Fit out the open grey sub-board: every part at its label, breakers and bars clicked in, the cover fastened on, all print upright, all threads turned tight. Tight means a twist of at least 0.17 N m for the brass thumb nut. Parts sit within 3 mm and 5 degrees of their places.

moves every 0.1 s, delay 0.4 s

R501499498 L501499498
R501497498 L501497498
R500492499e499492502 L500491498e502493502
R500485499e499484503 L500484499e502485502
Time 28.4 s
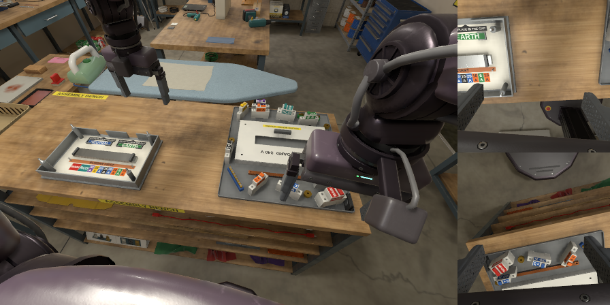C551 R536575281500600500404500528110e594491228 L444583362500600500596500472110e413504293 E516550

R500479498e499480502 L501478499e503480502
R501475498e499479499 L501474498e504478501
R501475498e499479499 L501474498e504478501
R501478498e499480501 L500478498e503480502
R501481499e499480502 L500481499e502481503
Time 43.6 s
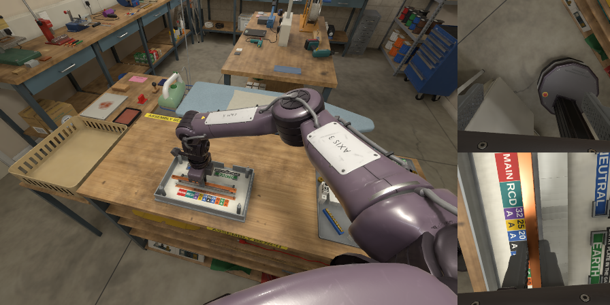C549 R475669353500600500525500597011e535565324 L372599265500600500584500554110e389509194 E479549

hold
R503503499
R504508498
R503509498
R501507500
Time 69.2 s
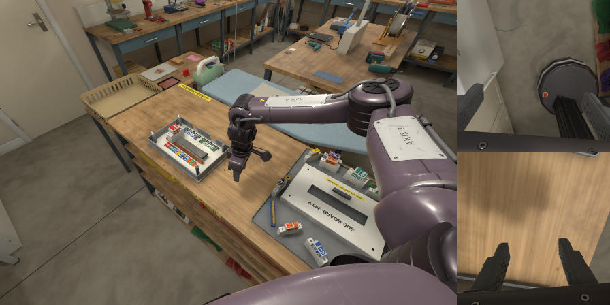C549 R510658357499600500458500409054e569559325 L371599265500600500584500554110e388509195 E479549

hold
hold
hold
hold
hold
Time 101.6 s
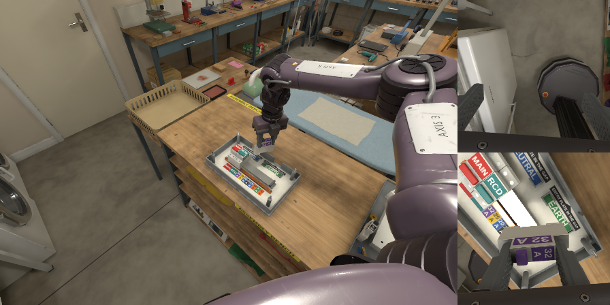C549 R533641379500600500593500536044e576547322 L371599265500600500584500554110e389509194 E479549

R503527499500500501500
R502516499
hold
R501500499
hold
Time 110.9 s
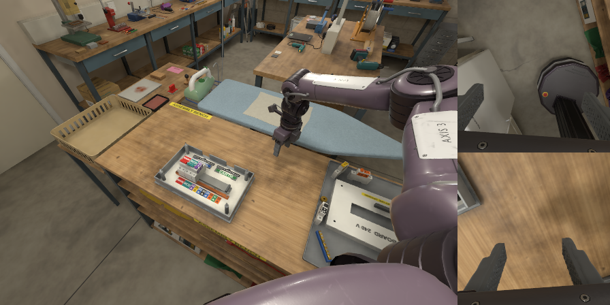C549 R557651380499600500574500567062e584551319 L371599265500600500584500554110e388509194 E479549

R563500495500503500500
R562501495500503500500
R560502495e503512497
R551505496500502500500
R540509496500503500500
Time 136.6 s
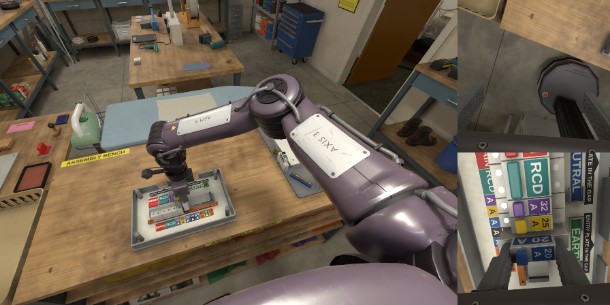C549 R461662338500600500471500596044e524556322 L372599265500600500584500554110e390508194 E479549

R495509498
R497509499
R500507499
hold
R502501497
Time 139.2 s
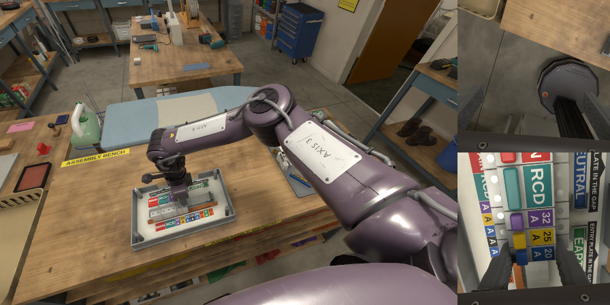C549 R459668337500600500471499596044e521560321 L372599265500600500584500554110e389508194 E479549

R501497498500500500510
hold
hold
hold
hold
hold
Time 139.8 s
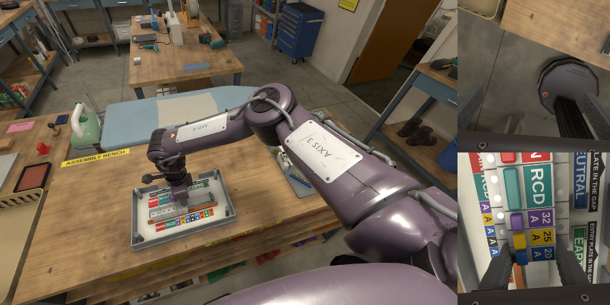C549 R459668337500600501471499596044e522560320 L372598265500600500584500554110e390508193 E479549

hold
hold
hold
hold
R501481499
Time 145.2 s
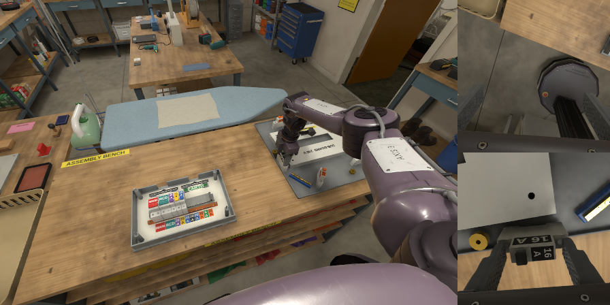C549 R560674388500600500520500402056e573572321 L372599265500600500584500554110e389509194 E479549

R500499498500500500490
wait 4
R500481498
R500462498
R501448498500498500500e517472498
R499444497500494501500e514466498
R489450492500480500500e508466500
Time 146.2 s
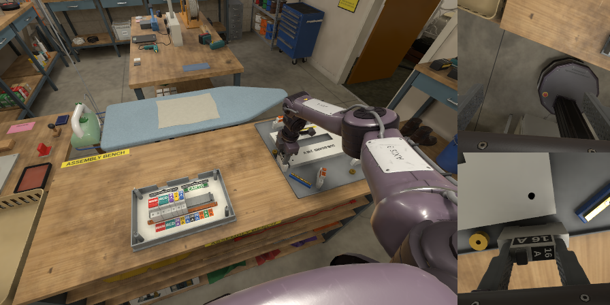C549 R560674388500600500521500402044e572572321 L372599265500600500584500554110e389509194 E479549

R477461486500465500500e502470500 Le499499505
R464475480500458500500e498478500
R455485476499457500500
R452492474500458499500
R451496474500458500500
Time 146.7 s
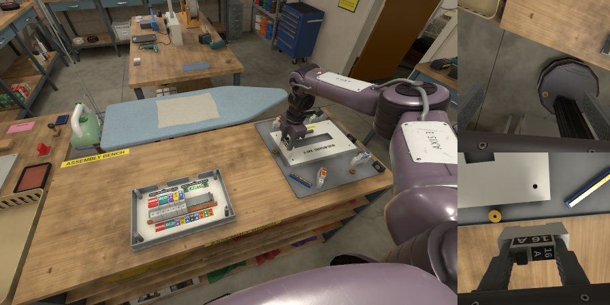C549 R558648387500600501535501406044e582556320 L371599265500600500584500554110e389509193 E479549

R452499473500458500500
R451499473500458501500
R451499473500458501500
R452499474500458500500e470491508
R452499474500457500500
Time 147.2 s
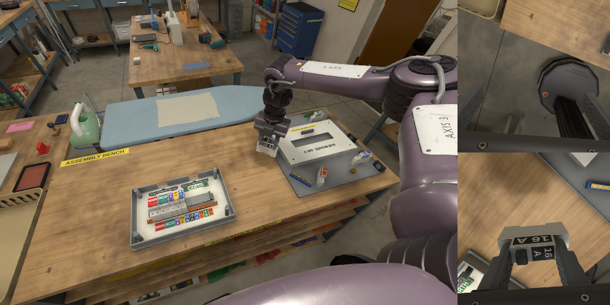C549 R534639375500600500592500462044e580547321 L372597265500600500584500554110e389508193 E479549

R452499474500457500500
R452500473500458500500
R452499474500458500500
R453499474500458500500
R453500474500458501500
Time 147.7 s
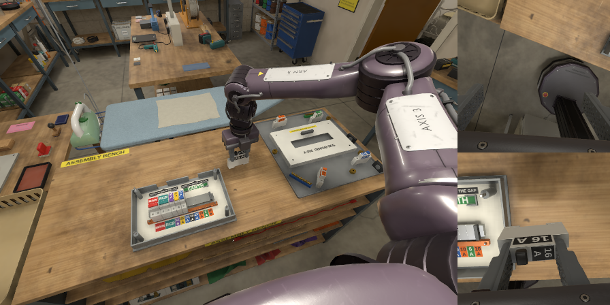C549 R507640361500600500591500542044e566544325 L371598265500600500584500554110e389508194 E479549

R454504475499458501500
R458509477500458500500
R469517482500463500500
R483525489500470501500
R494533496500483501500
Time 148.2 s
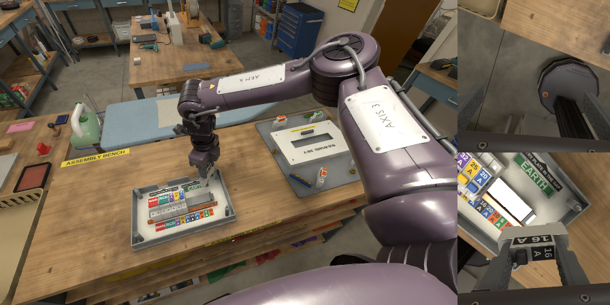C549 R477641345500600500524500597044e540541325 L372598265500600500584500554110e390508194 E479549

R501537499
R502530500500499500500
R501519499
R501509498
hold
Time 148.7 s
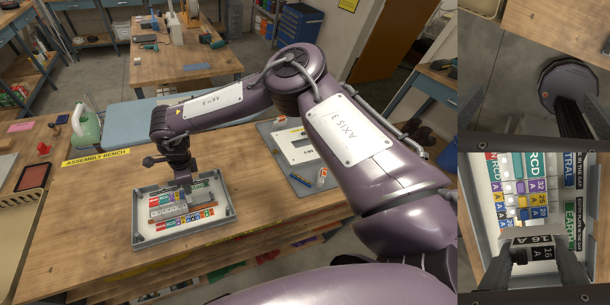C549 R465652339500600500472500596044e529546323 L372599265500600500584500554110e390508194 E479549

hold
hold
hold
R502499500
R502499501
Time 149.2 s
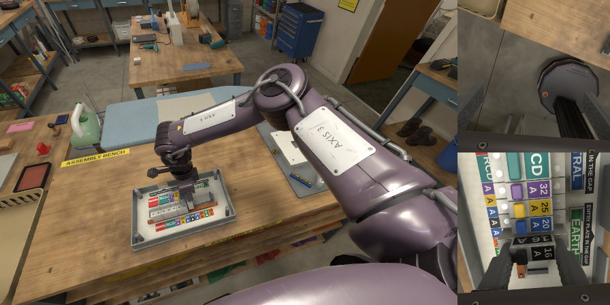C549 R464662339500600500471500596044e526552322 L372598265500600500584500554110e390508194 E479549

R503499501
hold
hold
hold
R498504498500500501500
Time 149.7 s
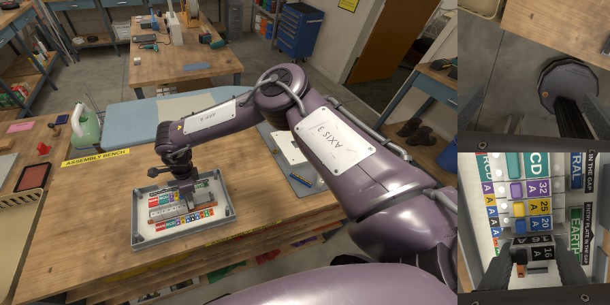C549 R465662339500600500471500596044e526552323 L372598265500600500584500554110e390508194 E479549

R495509497500501501500
R497510498
R499507499
R501504498
R502501497
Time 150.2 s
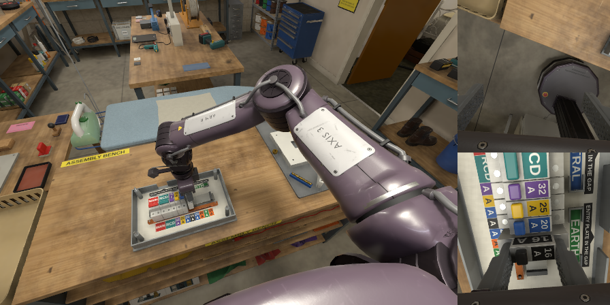C549 R464664339500600500471500596044e526553323 L372598265500600500584500554110e390508194 E479549

R502499497
R502499498
R502501499
R501502499
hold
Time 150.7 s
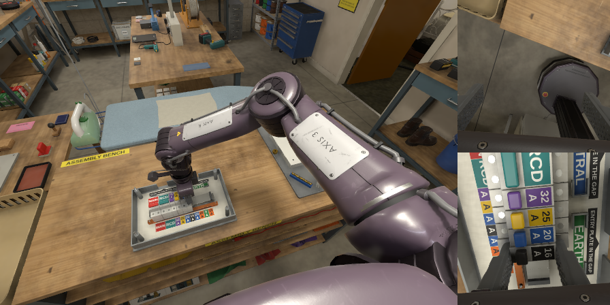C549 R463667339500600500472500596044e524555322 L372598265500600500584500554110e390508194 E479549

hold
hold
R502505499
R502510499
R502513499
R501515499
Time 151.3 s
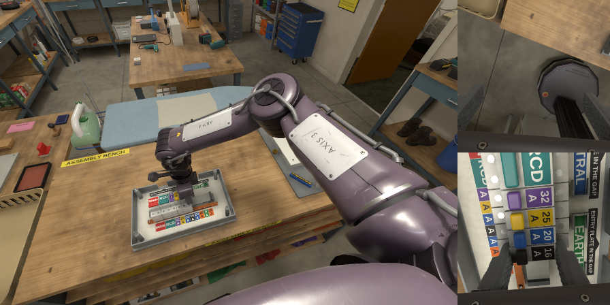C549 R463668339500600500472500596044e524556322 L372598265500600500584500554110e390508194 E479549

hold
R502514499
R502509499
R502502499
R502499499
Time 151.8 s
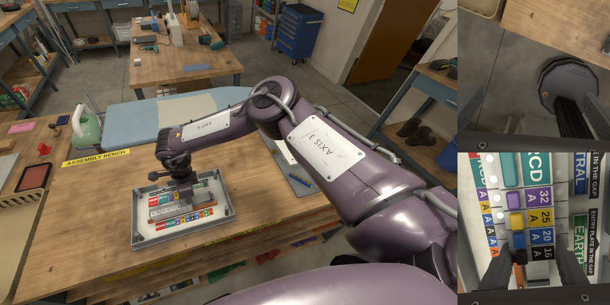C549 R462668340500600500472500596044e522557323 L371599266500600500584500554110e388509196 E479549

R501497499
R501496499
hold
hold
hold
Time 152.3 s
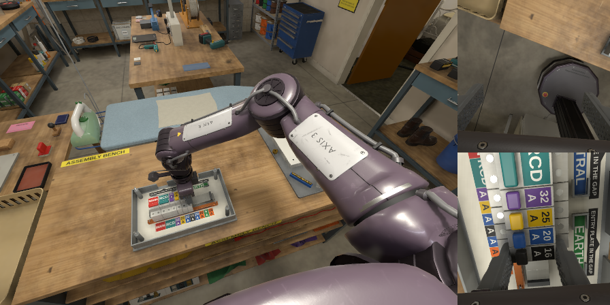C549 R463668339500600500472500596044e524556322 L372598265500600500584500554110e390508194 E479549

R501497499500500500510
hold
hold
hold
hold
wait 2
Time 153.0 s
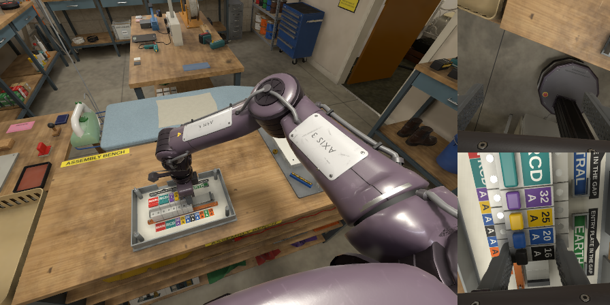C549 R463668339500600500472500596048e524556322 L372598265500600500584500554110e390508193 E479549

hold
R502499499
hold
hold
hold
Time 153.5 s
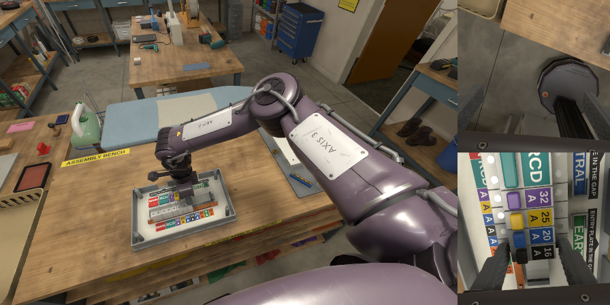C549 R463667339500600500472500596054e524556322 L372598265500600500584500554110e390508194 E479549

hold
R501500499
hold
R501499498
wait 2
R502489500
R502479500
R502476499
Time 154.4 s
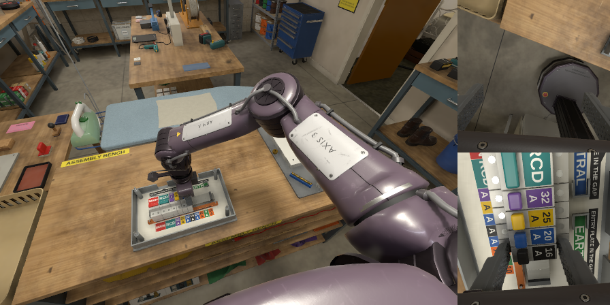C549 R463667338500600500472500596054e524556322 L372598265500600500584500554110e390508194 E479549

R502478499
R501486499
hold
hold
hold
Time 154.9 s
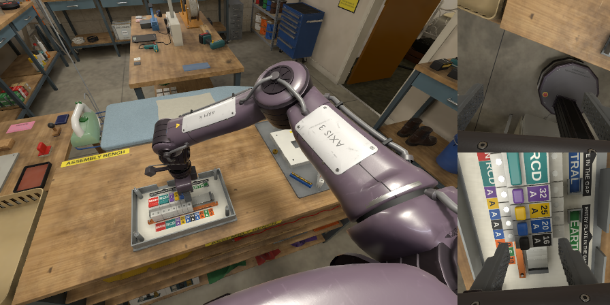C549 R463659339500600500472500596054e526551323 L372598265500600500584500554110e390508194 E479549

B500499499
B502492494
B506481483
R505500501500500501500 B510468471
R507501504 B513457461
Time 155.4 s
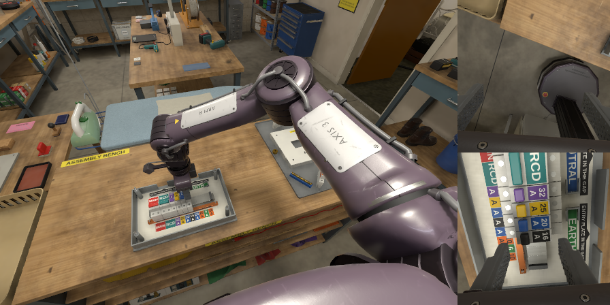C549 R463657339500600500472500596054e526549323 L372598265500600500584500554110e390508194 E479549

B515448454
B517443450
B517442449
B515446452
B513452457
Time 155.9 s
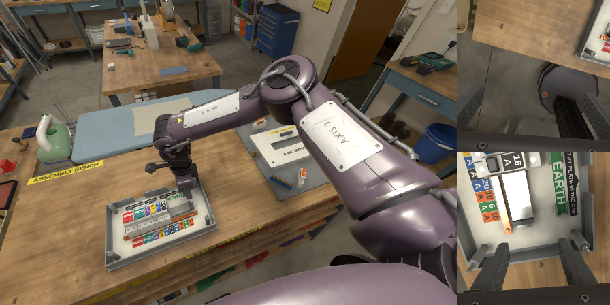C549 R465657340500600500472500596054e529549324 L373598266500600500584500554110e391508195 E479549

B511461465
B508473475
B504486486
hold
hold
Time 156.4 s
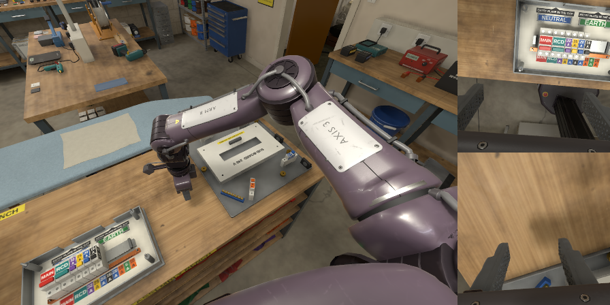C549 R463657337499600500472500596054e522549320 L371598264500600500584500554110e387508189 E479549

hold
hold
hold
hold
hold
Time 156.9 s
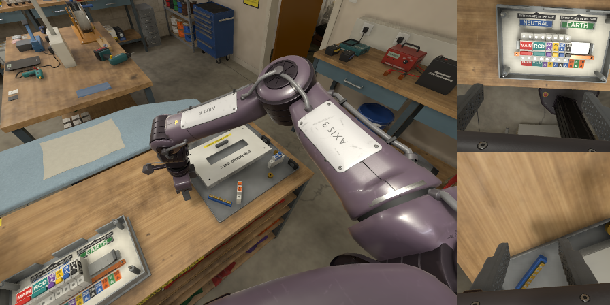C549 R463657338499600500472500596054e527549323 L372599265500600500584500554110e390508194 E479549

hold
hold
hold
R512490506500508500508
R527482514500516500500
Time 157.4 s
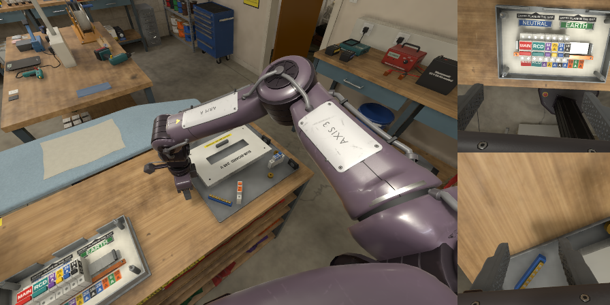C549 R463657338499600500472500596054e526549322 L372598265500600500584500554110e389508193 E479549

R542484523500518501500
R552490529500518500500
R556495532500518500500
R556498531500518500500
R556500531500518500500
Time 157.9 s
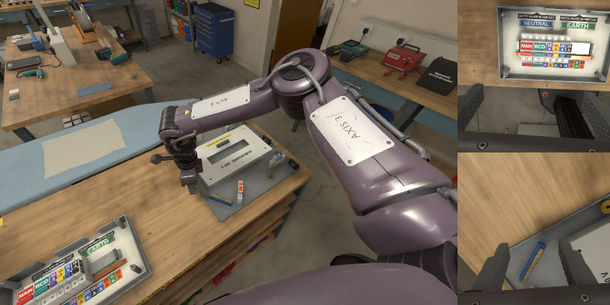C549 R471652343499600500487500599056e533547324 L372599265500600500584500554110e390508194 E479549

R556500532500518500500
R557499532500518500500
R557499532500518500500
R557500532500518499500
R557500532500518499500
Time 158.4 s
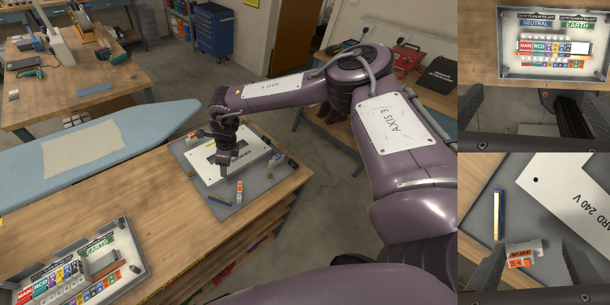C549 R501651360499600500522500598062e556546326 L372598265500600500584500554110e389508194 E479549

R556501532500518500500
R554503531500518500500
R547506526500518500500
R538509521500518500500
R524511513501518500500
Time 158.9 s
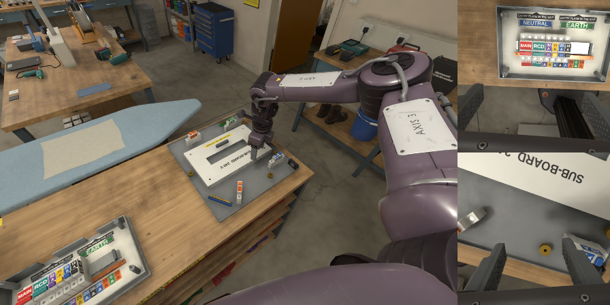C549 R532651379500600500554500584062e571548324 L372598265500600500584500554110e389508193 E479549

R512511506501517499500
R505507501500510499500
R501502499500503500500
hold
hold
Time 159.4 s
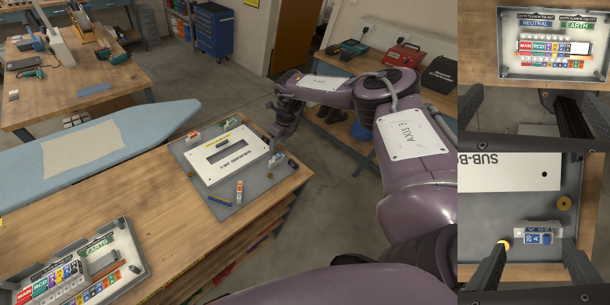C549 R552656390499600500580501560062e572554324 L371598265500600500584500554110e389508193 E479549

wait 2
R500499498
R499498498
hold
R500499498
hold
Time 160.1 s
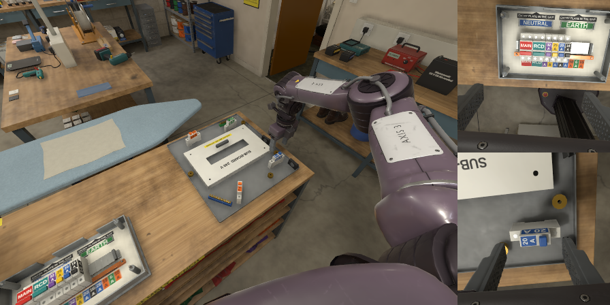C549 R553657391500600500583500555062e571556324 L372598265500600500584500554110e389508193 E479549

hold
R504513496
R506527494
R505531495
R502527498
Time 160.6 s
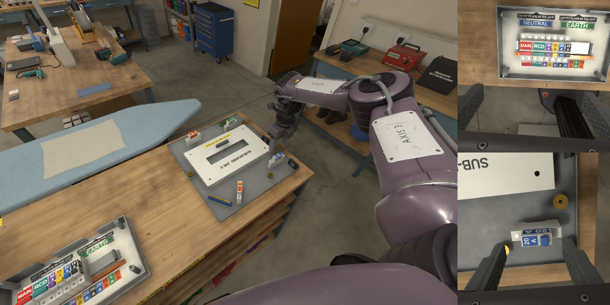C549 R552657391500600500583500556062e571556324 L372598265500600500584500554110e389508193 E479549

R500520498501500500500
R500512498
R500505498
hold
R501499499
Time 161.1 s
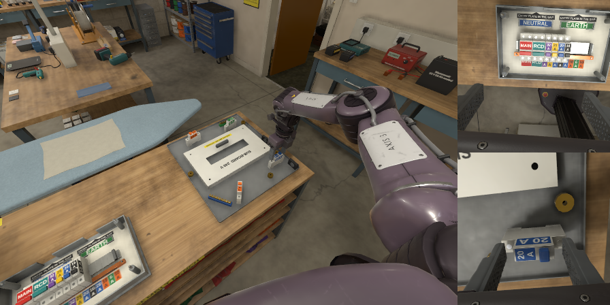C549 R554671389500600500583500556062e568563324 L371598265500600500584500554110e389508193 E479549

R501499499500500500460
R500499499500500500460
R500499499500500500460
hold
R501499498500500500460
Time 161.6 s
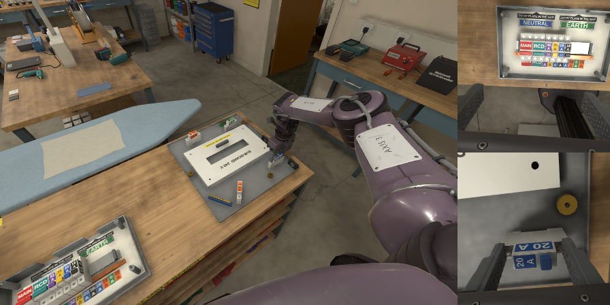C549 R554673390500600500583500555062e567566324 L372598265500600500584500554110e389508193 E479549

R501499498500500500490
R501499498500500500490
R501499498500500500490
hold
hold
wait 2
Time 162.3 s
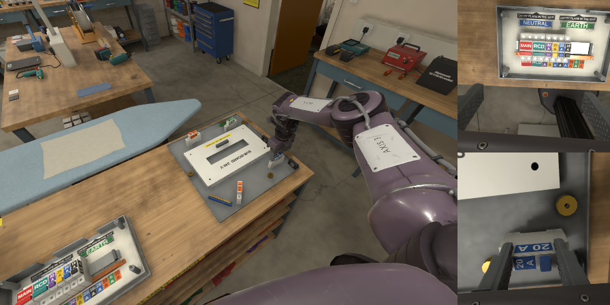C549 R554673390500600500583500555044e567566324 L372598265500600500584500554110e389508193 E479549

hold
R500483498
R500466498
R501454498
R501449497
R501453498
R501463498
R500480498
hold
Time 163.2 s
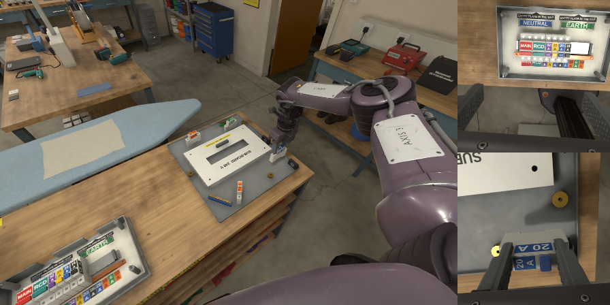C549 R554658390500600500583500555044e572558323 L372598265500600500584500554110e389508193 E479549

hold
hold
hold
B497508508
B492521522
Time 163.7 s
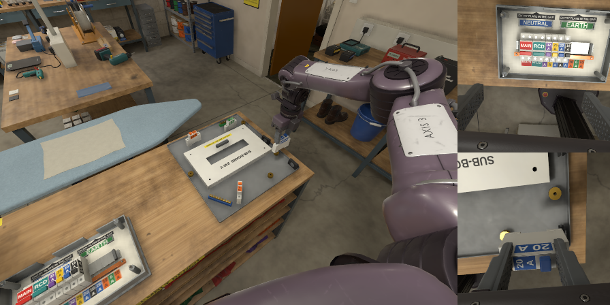C549 R554645390500600500583500555044e576549322 L372598265500600500584500554110e389508194 E479549

B486534536
B482543546
B480549551
B480549551
R504500499 B482543545
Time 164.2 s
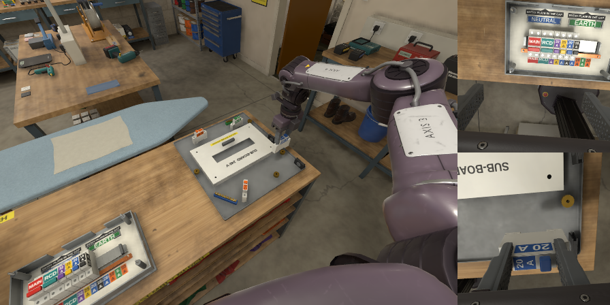C549 R553646388499600499583501555044e576549320 L370597264499600499584501554110e387508194 E479549

B486532535
B492519522
hold
hold
hold
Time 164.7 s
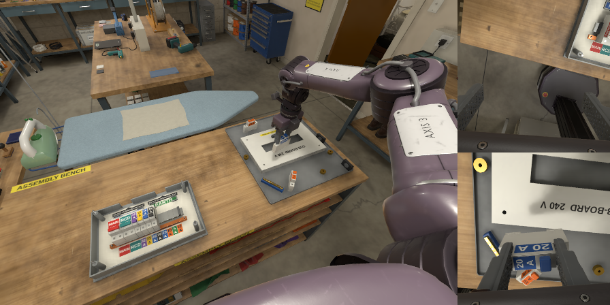C549 R555644390501600500583499556044e583549324 L373599265501600500584499554110e394509198 E479549

hold
hold
hold
hold
hold
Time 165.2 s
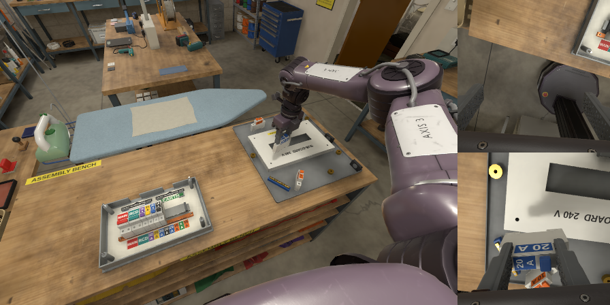C549 R554646389500600500583501555044e574550321 L371598265500600499584501554110e388508193 E479549

hold
hold
R490490493500510500500
R477481484500520500500
R462482475500524500500
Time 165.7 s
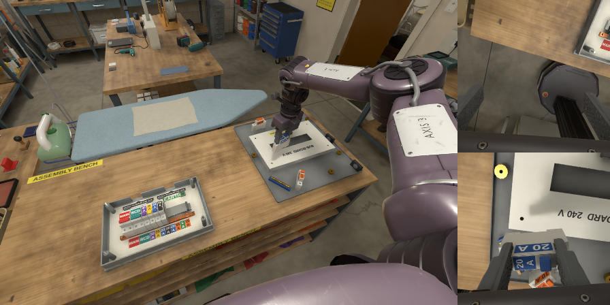C549 R554645390500600500583500555044e577550323 L372598265500600500584500554110e389508194 E479549

R451489468500524500500
R445494467500524500500e488497504
R444498468499524500500e481495506
R445499468499524500500e476494507
R445499467500524500500e473496507
